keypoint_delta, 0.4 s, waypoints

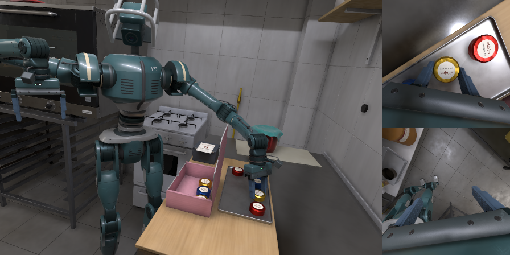R -465 232 698, 0 100 0, -85 0 -52, 110. L 315 492 758, 13 96 -23, -86 -1 -51, 54. Base. Camera 529, 3 31 95, 100 -10 0

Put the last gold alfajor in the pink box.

L500489507504500503496500498 B500500500
